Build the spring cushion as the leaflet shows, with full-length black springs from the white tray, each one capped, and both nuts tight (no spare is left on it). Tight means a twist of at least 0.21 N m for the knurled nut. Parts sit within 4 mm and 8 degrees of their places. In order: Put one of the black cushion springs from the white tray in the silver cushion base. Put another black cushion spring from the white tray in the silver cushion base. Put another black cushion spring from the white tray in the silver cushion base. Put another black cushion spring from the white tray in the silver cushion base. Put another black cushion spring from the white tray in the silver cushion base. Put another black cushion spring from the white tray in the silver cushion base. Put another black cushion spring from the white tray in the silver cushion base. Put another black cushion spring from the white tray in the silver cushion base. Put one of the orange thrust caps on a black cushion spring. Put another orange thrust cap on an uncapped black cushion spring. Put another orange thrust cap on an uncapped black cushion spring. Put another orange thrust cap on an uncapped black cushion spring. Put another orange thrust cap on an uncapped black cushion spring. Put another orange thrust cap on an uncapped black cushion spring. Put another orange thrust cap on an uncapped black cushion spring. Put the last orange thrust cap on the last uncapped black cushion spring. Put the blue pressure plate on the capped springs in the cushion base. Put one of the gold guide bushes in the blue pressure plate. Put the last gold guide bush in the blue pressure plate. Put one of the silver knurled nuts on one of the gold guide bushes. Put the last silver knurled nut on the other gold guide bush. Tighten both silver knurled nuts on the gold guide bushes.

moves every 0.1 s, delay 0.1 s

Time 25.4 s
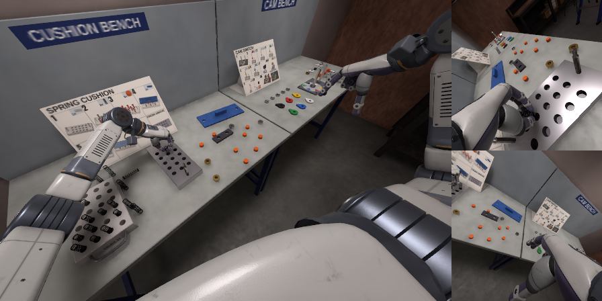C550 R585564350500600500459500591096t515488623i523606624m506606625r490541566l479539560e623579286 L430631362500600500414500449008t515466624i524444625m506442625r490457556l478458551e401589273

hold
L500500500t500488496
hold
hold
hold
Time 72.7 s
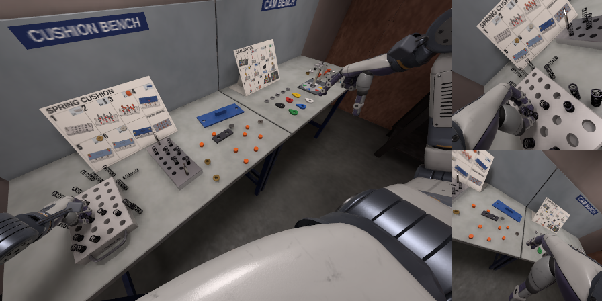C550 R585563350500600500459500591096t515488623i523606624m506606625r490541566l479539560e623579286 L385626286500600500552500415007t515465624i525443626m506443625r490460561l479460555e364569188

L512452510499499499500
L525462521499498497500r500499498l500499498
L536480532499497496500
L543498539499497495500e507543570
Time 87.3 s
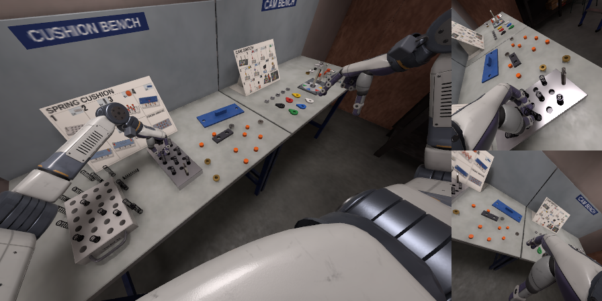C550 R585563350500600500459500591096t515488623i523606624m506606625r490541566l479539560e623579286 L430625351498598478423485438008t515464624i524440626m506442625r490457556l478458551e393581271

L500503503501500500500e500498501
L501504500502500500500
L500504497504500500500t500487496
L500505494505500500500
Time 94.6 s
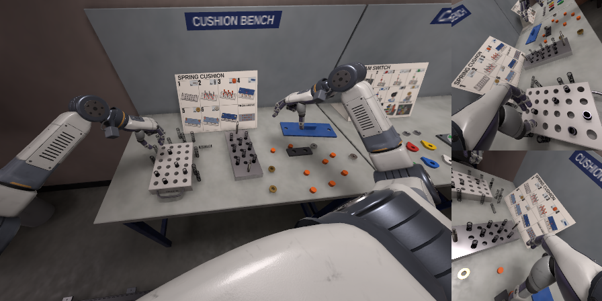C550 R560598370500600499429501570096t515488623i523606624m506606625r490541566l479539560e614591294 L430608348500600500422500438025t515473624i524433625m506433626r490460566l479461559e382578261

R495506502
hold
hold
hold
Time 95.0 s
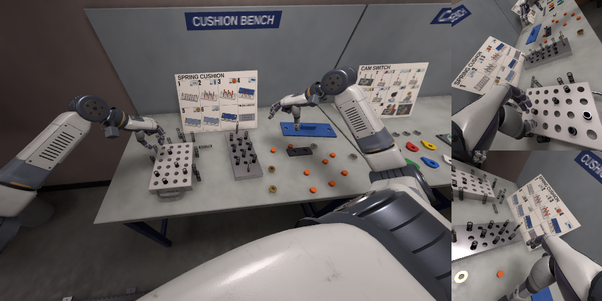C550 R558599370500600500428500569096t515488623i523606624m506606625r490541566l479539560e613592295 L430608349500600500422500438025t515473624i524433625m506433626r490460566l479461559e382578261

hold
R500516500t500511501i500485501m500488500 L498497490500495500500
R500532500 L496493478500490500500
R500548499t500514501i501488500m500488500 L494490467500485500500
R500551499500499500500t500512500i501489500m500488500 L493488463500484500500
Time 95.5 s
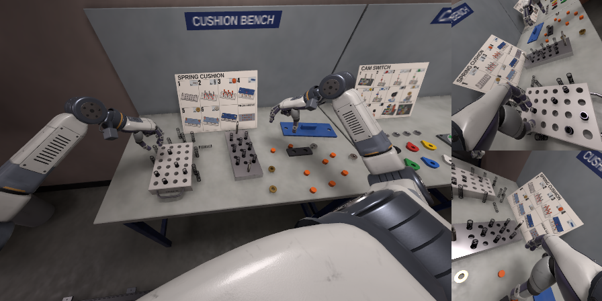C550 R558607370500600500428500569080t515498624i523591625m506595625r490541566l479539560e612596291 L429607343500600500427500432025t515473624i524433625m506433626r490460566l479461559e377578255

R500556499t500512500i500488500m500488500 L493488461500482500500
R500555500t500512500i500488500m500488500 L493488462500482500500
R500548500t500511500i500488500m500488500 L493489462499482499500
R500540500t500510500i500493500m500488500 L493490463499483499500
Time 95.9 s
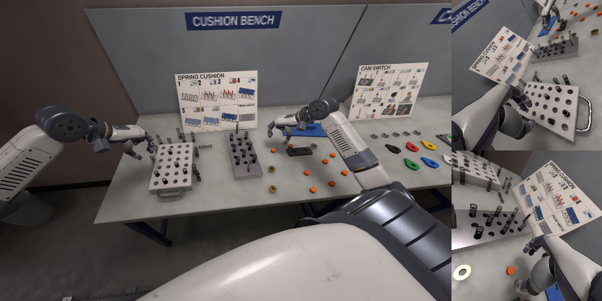C550 R558627370500600499427500569051t515513625i524578625m506581625r490541566l479539560e609605284 L426602329500600501445500417025t515473624i524433625m506433626r490460566l479461559e370577241

R500529500t500509500i500495500m500495500 L493492466499485500500
R499521499t500503500i500497500m500495500 L495495472500488500500
R500511500t500503500 L497498483500492500500
R500504500t500502499i500498499m500498499r500500499 L499500493
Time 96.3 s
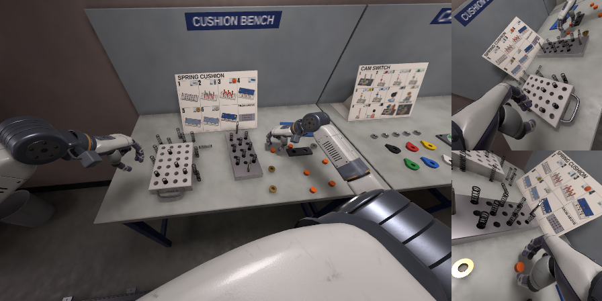C550 R558638370500600500427500569034t515521625i524570626m506572626r490541566l479539560e608608282 L424599317500600501461501408025t515473624i524433625m506433626r490460566l479461559e366575232

Rt501512497i499493498m500494498r500500497l500501498
Rt500503500i500498500m500498500r500500499l500501500
Rt500508499i500496500m500496499r500500498l500501498
Rt499495501i500504501m501502501r500500501l500500501
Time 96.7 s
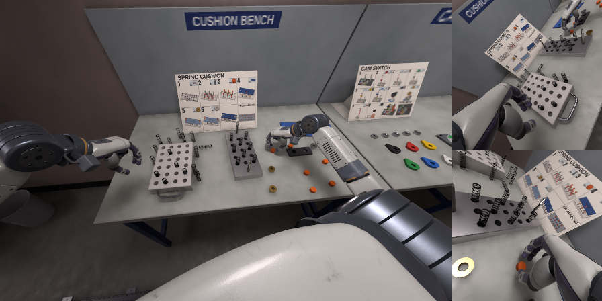C550 R558638370500600500427500569023t515528624i524566625m506567625r490541565l479539559e608608282 L424599316500600500463500407025t515473624i524433625m506433626r490460566l479461559e366575231

hold
R500500501500500501500
Rr500500501
R500500500
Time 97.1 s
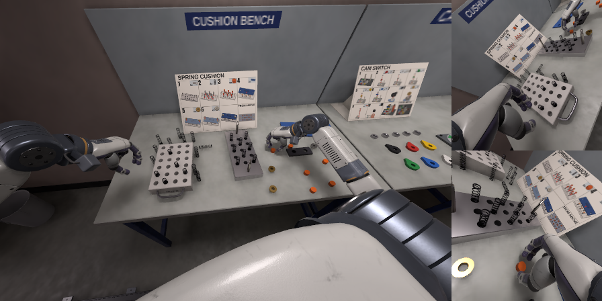C550 R558638370499600500427500569029t515524624i523569625m507569625r490541566l478539560e607608282 L424599316500600500463500407025t515473624i524433625m506433626r490460566l479461559e366575231

hold
R501500501
R502501503
R503504504
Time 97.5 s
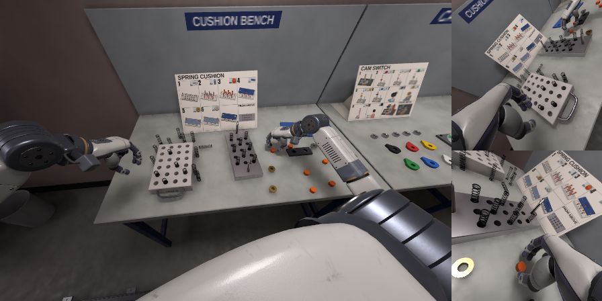C550 R559638370499600500427500569030t515524624i523569625m507569625r490541566l478539560e607608282 L424599316500600500463500407025t515473624i524433625m506433626r490460566l479461559e366575231

R502508503
R501511501
R500511500
R500509500t500504500i500496500m500495500
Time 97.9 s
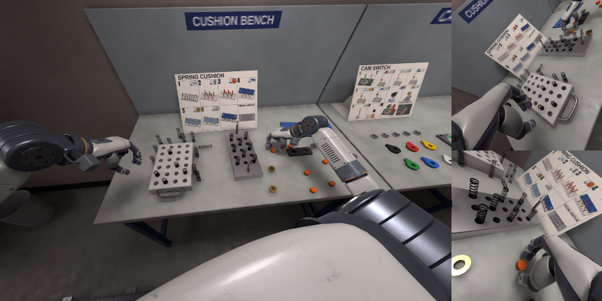C550 R559642371499600500427500569030t515524624i523569625m507569625r490541566l478539560e607609282 L424599316500600500463500407025t515473624i524433625m506433626r490460566l479461559e366575231

R500507500
R500505500i500495500m500495500
Rt500503500i500495500m500495500
R500501500t500503500i500495500m500495500
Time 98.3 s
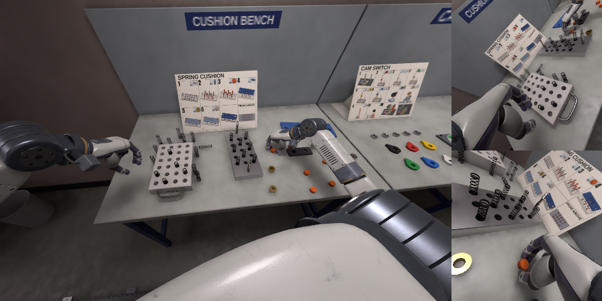C550 R559644371499600500427500569020t515528624i523564625m507563625r490541566l478539560e606609281 L424599316500600500463500407025t515473624i524433625m506433626r490460566l479461559e366575231

Ri500495500m500495500
Rt501500500i500499500m500499500
Rt501506499i500498499m499498499r500500499l501500499
Rt501512497i499496498m499496497r500500497l501500497
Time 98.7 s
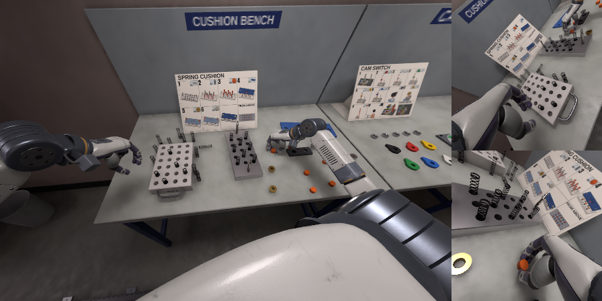C550 R559644371499600500427500569018t515528624i524562626m507560626r490541566l478539560e606609281 L424599316500600500463500407025t515473624i524433625m506433626r490460566l479461559e366575231

R499498500t501515496i499494498m499494497
R494485502t501513496i499493498r500500497l501500497
R487470504499498499500t501513496i499491497m500494498r500500497l501501498
R474461509497496499500l501500498
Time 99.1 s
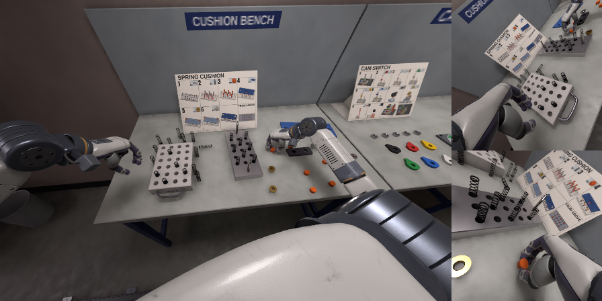C550 R557639372500600499427500568014t515531624i524562625m506559624r490540562l479540556e607608284 L424599316500600500463500407025t515473624i524433625m506433626r490460566l479461559e366575231

R462462512495495500500m500495498r500500497l500500498
R452468516494494500500e475493548
R448474517494493500500r500501497l500500498e465496549
R445480517494492499500
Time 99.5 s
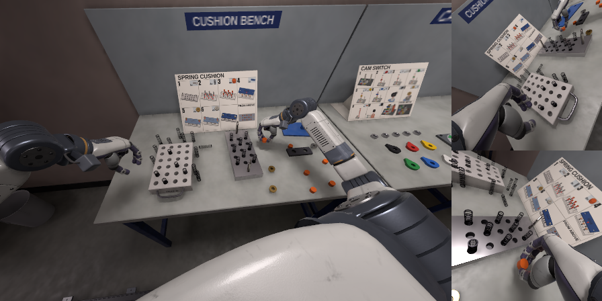C550 R541626377501600493422505562014t515531624i524562625m506558624r490540559l479540554e599604301 L424599316500600500463500407025t515473624i524433625m506433626r490460566l479461559e366575231

R443484517493492499500r500501498l500501498
R443489518493492499500
R443492518494492500500
R448497516495493499500m500496499r500501499l500501499
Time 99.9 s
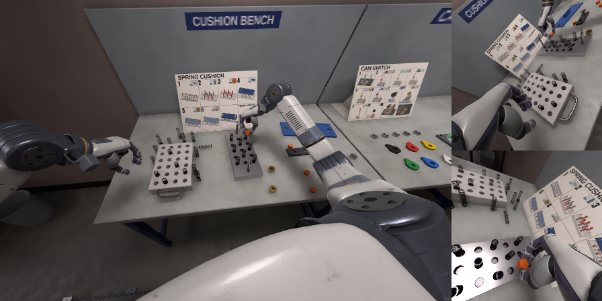C550 R520621383503599484416511553014t515531624i524562625m506558624r490541557l478541552e581602317 L424599316500600500463500407025t515473624i524433625m506433626r490460566l479461559e366575231

R456501513496494499500
R468505509497496499500
R480507506498497500500
R491505503
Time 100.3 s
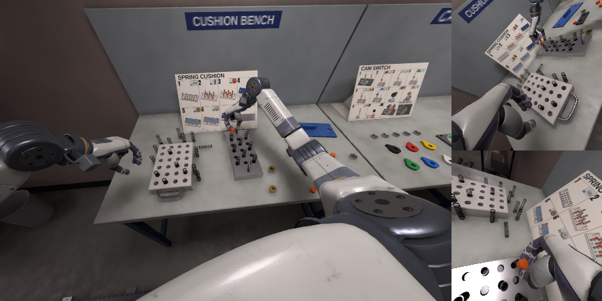C550 R507623387506598479413515547014t515531624i524562625m506559625r490542556l478541551e568600324 L424599316500600500463500407025t515473624i524433625m506433626r490460566l479461559e366575231

R497503501
hold
hold
hold
hold
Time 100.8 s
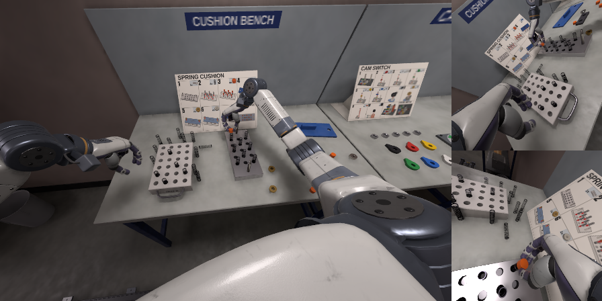C550 R506623387506598479413515546014t515531624i524562625m506559625r490542556l478541551e567600324 L424599316500600500463500407025t515473624i524433625m506433626r490460566l479461559e366575231

hold
R501501501
R501503502
R501504502
R500504499
R500503496
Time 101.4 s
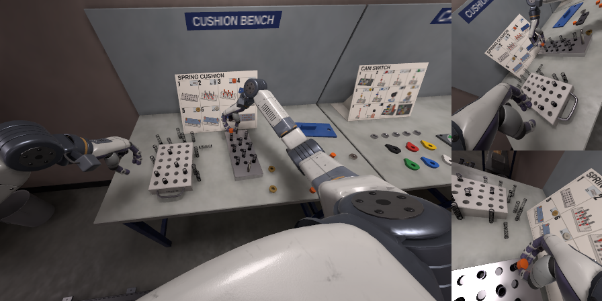C550 R506624388505598479413515546014t515531624i524562625m506559625r490542556l478541551e567600324 L424599316500600500463500407025t515473624i524433625m506433626r490460566l479461559e366575231

R501503495
R502503495
R502503496
R501503496502500500500
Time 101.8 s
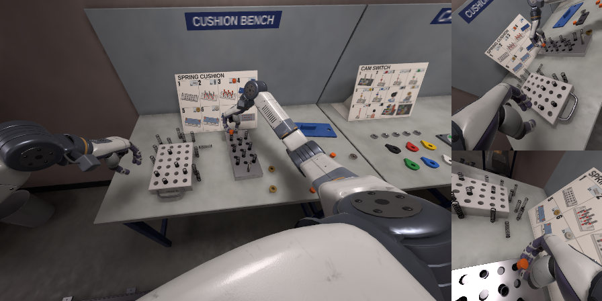C550 R507626386506598479413515546014t515531624i524562625m506559625r490542556l478541551e568601323 L424599316500600500463500407025t515473624i524433625m506433626r490460566l479461559e366575231

R500503498506500501500
R500504498510499503500
R501504498513499504500
R501505498512499504500
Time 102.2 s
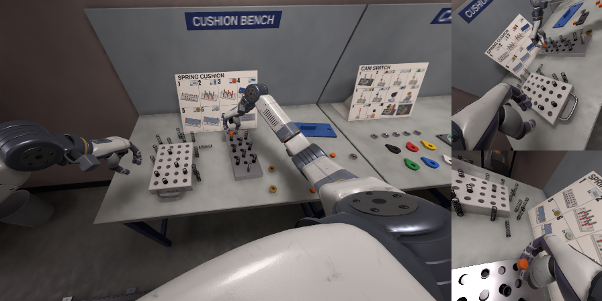C550 R507627385503599488412509547014t515531624i524562625m506559625r490542556l478541551e572604319 L424599316500600500463500407025t515473624i524433625m506433626r490460566l479461559e366575231

R501505498510500503500
R500503499506500502500
Ri498490497r499501499
R500501500
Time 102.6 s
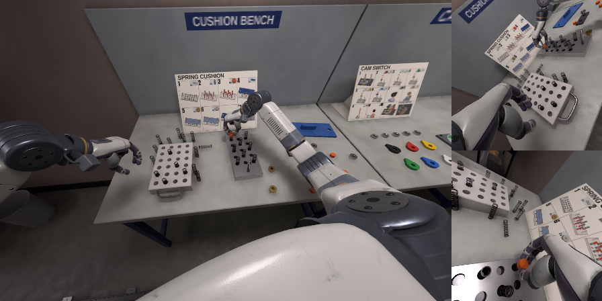C550 R507628385500600500412500547014t515531624i524562625m506559625r490542556l478541551e576607316 L424599316500600500463500407025t515473624i524433625m506433626r490460566l479461559e366575231

hold
hold
Rt501506499i499495499m500498499
R500500500t500501500i500501500m500500501
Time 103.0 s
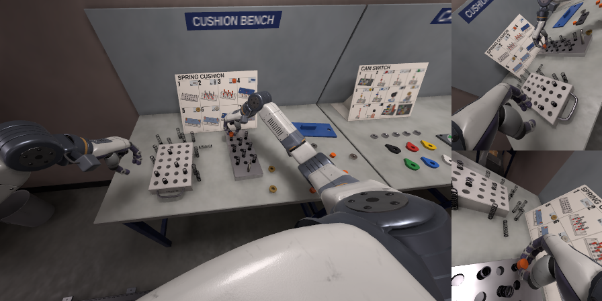C550 R507628385500600500412500547014t515531624i524562625m506559625r489543556l478541551e576607316 L424599316500600500463500407025t515473624i524433625m506433626r490460566l479461559e366575231

Rt500498500i500502500m500502500
Rt500496500i500504500m500504500
Rt500494500i500506500m500510500r500499502l500500501
Rr501497503l501497503
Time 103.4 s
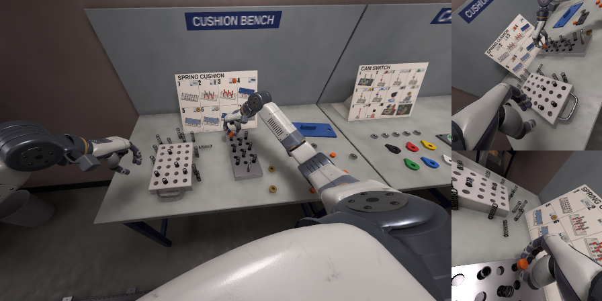C550 R507628385500600500412500547021t514527624i524565625m506562625r489543556l478541551e576607316 L424599316500600500463500407025t515473624i524433625m506433626r490460566l479461559e366575231

Rt500498500m500506500r500498506l501498505
Rr500499504l501499503
R502490499i499500500l500500502
R506474497r500500502l500500502
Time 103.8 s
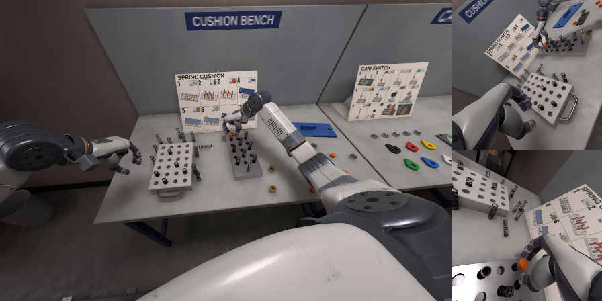C550 R507628385500600500412500547030t514524624i524569626m506569625r490540561l478539555e576607316 L424599316500600500463500407025t515473624i524433625m506433626r490460566l479461559e366575231

R518466491
R535473480r500500502
R549488472500500500500r500500502l501500502
R555500469r500500502
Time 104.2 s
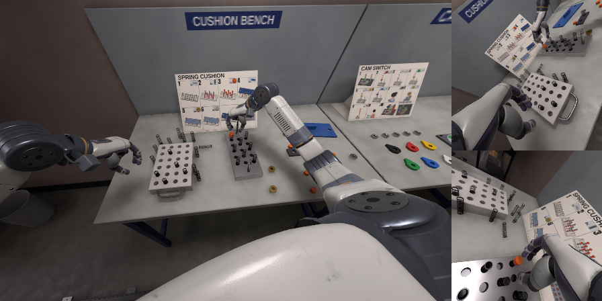C550 R515618380500600500412500547030t514524624i523569626m506569625r490540563l478539557e587604312 L424599316500600500463500407025t515473624i524433625m506433626r490460566l479461559e366575231

R556507468r500500502e549498459
R556511468l500500501e546497455
R554512469r500500501e542497453
R555513469e537497451
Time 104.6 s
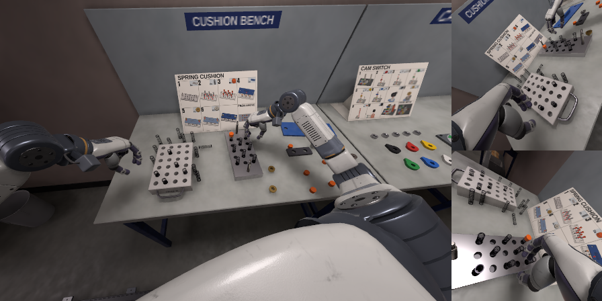C550 R536620368500600500412499547030t514524624i523569626m506569625r490540566l479539559e604603296 L424599316500600500463500407025t515473624i524433625m506433626r490460566l479461559e366575231

R554513469e528500450
R555514469e521504448
R554515469
R555517469
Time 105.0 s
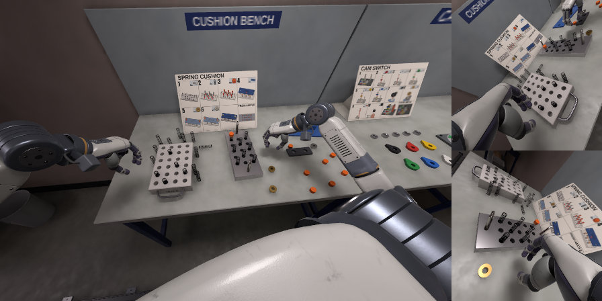C550 R556625357500600501412499547030t514524624i523569626m506569625r490540566l478539559e613604276 L424599316500600500463501407025t515473624i524433625m506433626r490460566l479461559e366575231

R554517470
R554518470
R551518471
R546518474
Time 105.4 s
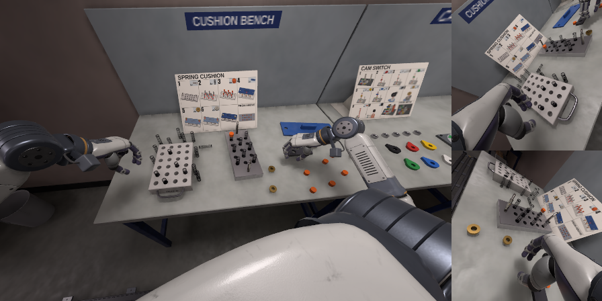C550 R577631345499600501412499547030t514524624i523569626m506569625r490540566l478539559e614607258 L424599316500600500463501407025t515473624i524433625m506433626r490460566l479461559e366575231

R535517480
R523516487
R511512494500501499500
hold
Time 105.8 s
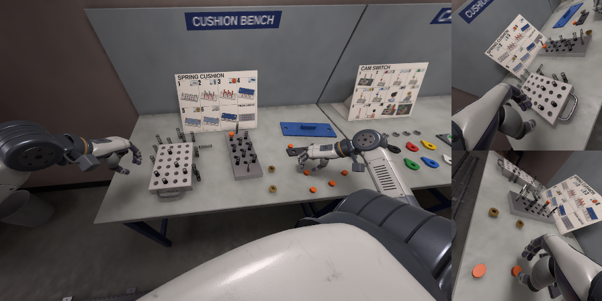C550 R589637338500600500412499547030t514524624i523569626m506569625r490540566l478539559e613608251 L424599316500600500463500407025t515473624i524433625m506433626r490460566l479461559e366575231

hold
R500500500
hold
hold
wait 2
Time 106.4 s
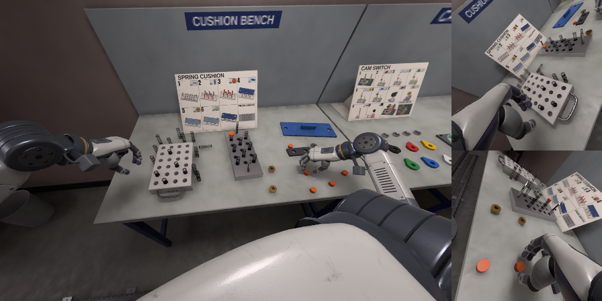C550 R590638338500600500412500548030t514524624i523569626m506569625r490540566l478539559e613608250 L424599316500600500463500407025t515473624i524433625m506433626r490460566l479461559e366575231

R501505500
R502510500
R502512500
R501511501t501504500i500495500m500495500
R500509501
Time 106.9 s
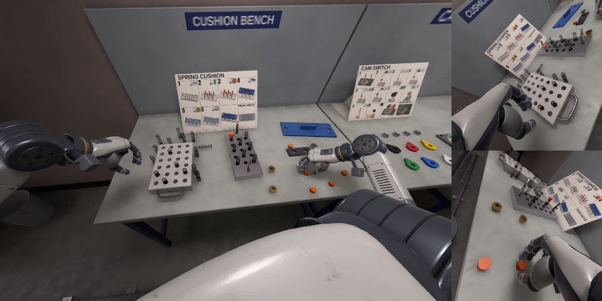C550 R590641338500600500412500548030t514524624i523569626m506569625r490540566l478539559e612609250 L424599316500600500463500407025t515473624i524433625m506433626r490460566l479461559e366575231

R500507500t500504500i500494500m500495500
Rt500503501i500494500m500495500
Rt500503500i500494500m500495500
Rt500504500i500494500m500495500
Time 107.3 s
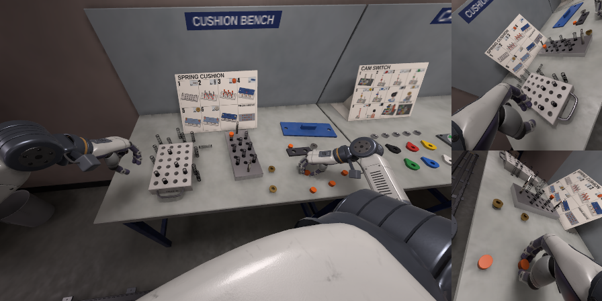C550 R590644338500600500412500548018t515528625i524561626m506562626r490540566l478539559e611609250 L424599316500600500463500407025t515473624i524433625m506433626r490460566l479461559e366575231

Rt500502499i500498499m500499499
Rt501507498i499497498m500498498r500500499
Rt501513497i499495498m500496498r500500497l501500498
Rt502517496i499492498m500494498
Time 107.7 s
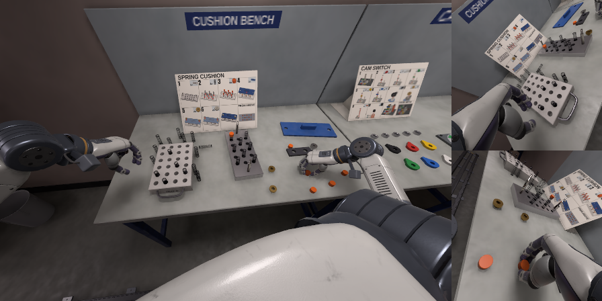C550 R590644338500600500412500548016t515529624i524560625m506561625r490540565l478539559e611609250 L424599316500600500463500407025t515473624i524433625m506433626r490460566l479461559e366575231

R497492501t501515496m500493498r500500497l501501497
R492478503499500500500i498491497m500492497r500500497
R481467508498500500500l501500498
R468464513497500500500t502514496r500500497l500500498
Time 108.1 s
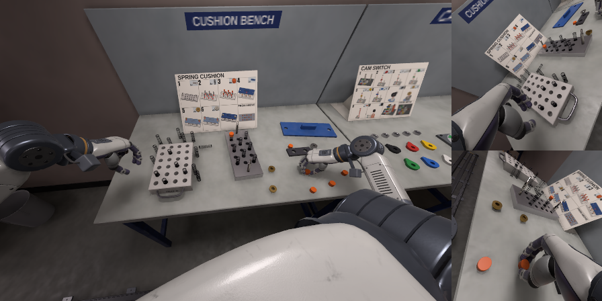C550 R588639339500600500412500548015t515531624i524560626m506561625r490540562l479540556e613608252 L424599316500600500463500407025t515473624i524433625m506433626r490460566l479461559e366575231

R457469516497500500500
R451475518496500499500r500501497l500500498
R448481520496500499500
R447485521496500499500r500501498l500501498
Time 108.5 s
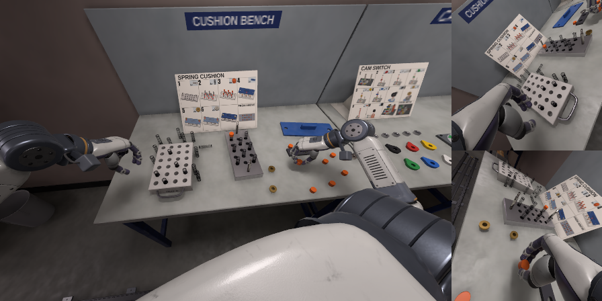C550 R573628345501600495412504548015t515530624i524559626m506560625r490541559l479540554e616603267 L424599316500600500463500407025t515473624i524433625m506433626r490460566l479461559e366575231

R447488520497500500500
R446490520497500500500
R446492520496500500500r500501499l500501499e488488550
R446494521496500499500e480493551
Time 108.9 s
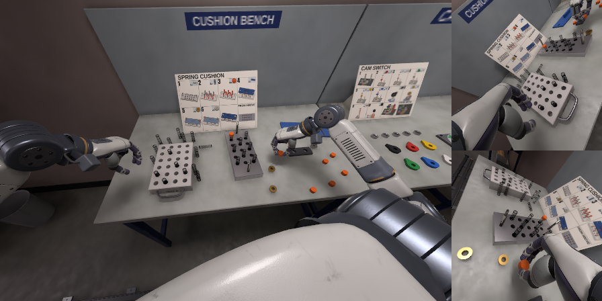C550 R552623352503599490412507547015t515530624i524559626m506560625r490541557l478541552e614598285 L424599316500600500463500407025t515473624i524433625m506433626r490460566l479461559e366575231

R444495522496500499500e470502550
R444497522497500500500
R444498521497500500500
R444500521496500500500
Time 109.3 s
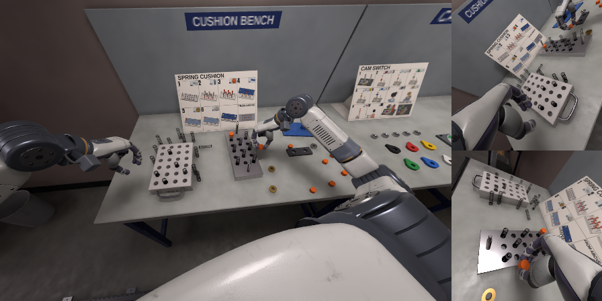C550 R532622360504599485412511547015t515530624i524559626m506560625r490542556l478542551e601600303 L424600316500600500463500407025t515473624i524433625m506433626r490460566l479461559e366575231

R449501519497500499500
R455502517497500499500
R465503513
R475505509499500500500
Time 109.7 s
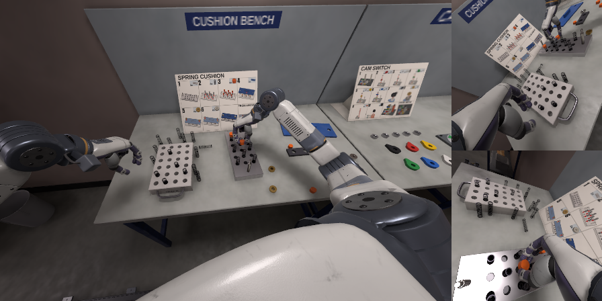C550 R514622367506598480412515546015t515530624i524559626m506560625r490542556l478542551e585602315 L424600316500600500463500407025t515473624i524433625m506433626r490460566l479461559e366575231

R486505505
hold
hold
hold
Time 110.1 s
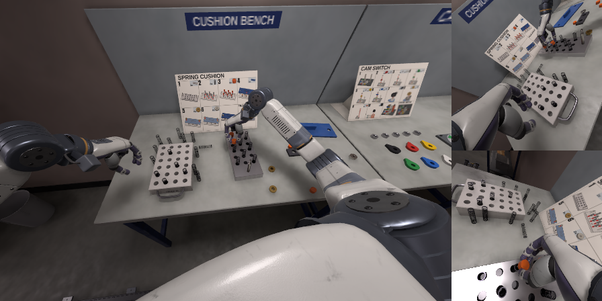C550 R508624369506598479412515546015t515530624i524559626m506560625r490542556l478542551e581603316 L424599316500600500463500407025t515473624i524433625m506433626r490460566l479461559e366575231

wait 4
R500501500
R499502499
R500503498
R500503496
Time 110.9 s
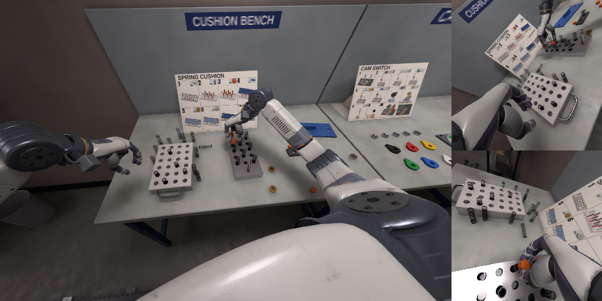C550 R508624369506598479412515546015t515530624i524559626m506560625r490542556l478542551e581603316 L424599316500600500463500407025t515473624i524433625m506433626r490460566l479461559e366575231

R501503496
R501503495
R502503495
R502503495
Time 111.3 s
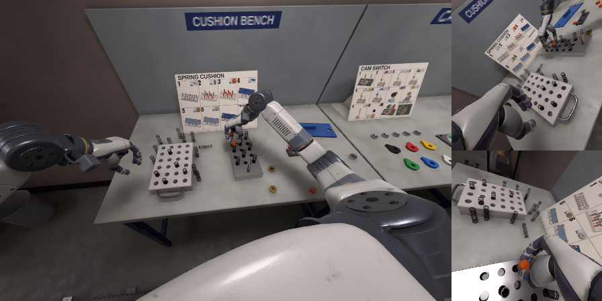C550 R509625367506598479412515546015t515530624i524559626m506560625r490542556l478542551e583604314 L424599316500600500463500407025t515473624i524433625m506433626r490460566l479461559e366575231

R502503497502500501500t503515495r499501499
R501504498505500502500
R500504498510499503500
R500505498513499503500
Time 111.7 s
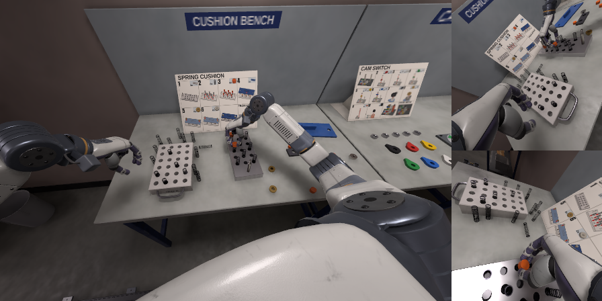C550 R509627366504599483412511547015t516530624i524560626m506560625r490543556l478542551e585605312 L424599316500600500463500407025t515473624i524433625m506433626r490460566l479461559e366575231

R500504498512499503500
R501505498510500503500
R501504499506500502500
R500503499
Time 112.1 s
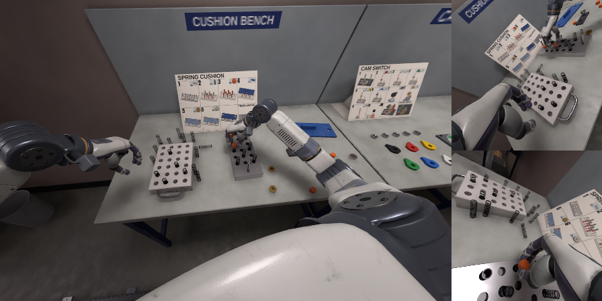C550 R509628366500600498412501547015t516530624i524560626m506560625r489543556l478542551e590607307 L424599316500600500463500407025t515473624i524433625m506433626r490460566l479461559e366575231

hold
hold
hold
hold
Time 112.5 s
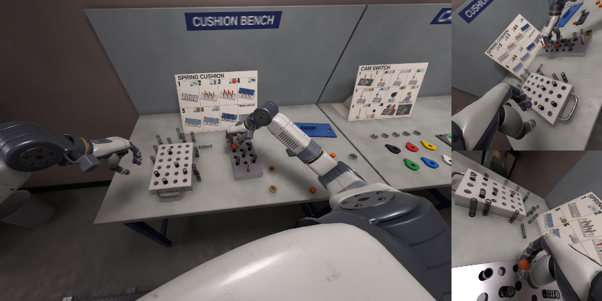C550 R509629366500600499412500547015t516530624i524560626m506560625r489543556l478542551e590607307 L424599316500600500463500407025t515473624i524433625m506433626r490460566l479461559e366575231

R500502500
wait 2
R500501500t500508498i500496499m500497499
R500500500t500501500i500501500m500500501
Rt500498500i500502500m500502500
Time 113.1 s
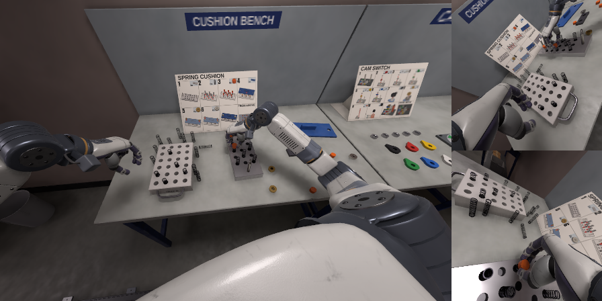C550 R509629366500600499412500547015t516529624i524560626m506560625r489543556l478542551e590607307 L424599316500600500463500407025t515473624i524433625m506433626r490460566l479461559e366575231

Rt500496500i499504500m500504500
Rt500493500i500510500m500509500r500499502l500500501
Rm500508500r501497503l500500503
Rt500499500i500505500m500505500r500498506l501498505
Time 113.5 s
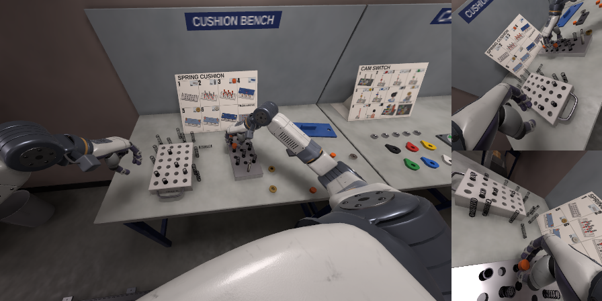C550 R509629366500600499412500547031t515523624i524569626m506569626r490541558l478542552e590607307 L424599316500600500463500407025t515473624i524433625m506433626r490460566l479461559e366575231

Rm500501500r500499504l501499503
Rl501498504
R500499500r500500502
Rl501499503
Rr500500502l500500502
